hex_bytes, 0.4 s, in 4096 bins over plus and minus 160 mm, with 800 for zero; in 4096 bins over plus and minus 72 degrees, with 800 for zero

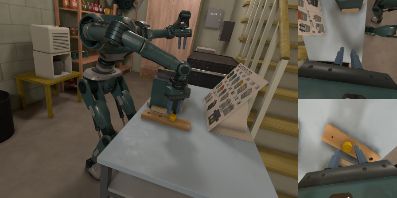R 166 362 742, 0 100 -1, -90 0 -44, 44. L 245 117 1260, 5 98 -20, -85 14 51, 22. Base. Camera 433, 5 39 92, 99 -13 0

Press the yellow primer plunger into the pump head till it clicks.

7FD7FD90880A7F8800997800800800800800800CCA800800800
